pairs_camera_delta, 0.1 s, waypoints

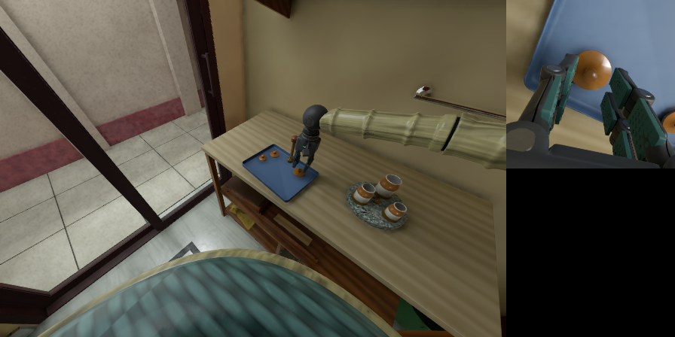R 218 -19 759, 0 69 72, -81 -43 41, 38. Camera 603, 0 -69 -72

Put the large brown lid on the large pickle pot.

position x=+0 y=+2 z=+2 rotation rx=+0.2 ry=+0.1 rz=-0.2
